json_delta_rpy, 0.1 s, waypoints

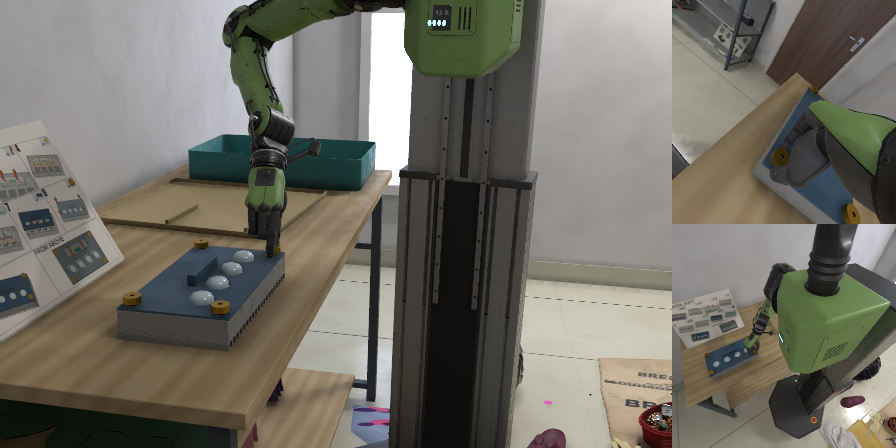R 226 -277 67, 1 1 -100, 95 31 1, 16, tips 16 26 125, 14 69 126, 7 45 69, -10 41 61. Base. Camera 1295 256 461, -89 -35 -28, -36 93 2

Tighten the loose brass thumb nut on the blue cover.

{"arm": {"position": {"x": 0.2, "y": -0.7, "z": 0.8}, "rotation": {"roll": 0.0, "pitch": -0.1, "yaw": -0.1}, "grip": 0.19, "thumb": {"thumb_x": -4.7, "thumb_y": -1.5, "thumb_z": -0.9}, "index": {"index_x": 3.4, "index_y": 1.4, "index_z": -1.0}, "middle": {"middle_x": 0.0, "middle_y": 0.0, "middle_z": 0.1}, "ring": {"ring_x": 0.0, "ring_y": 0.0, "ring_z": 0.1}}}
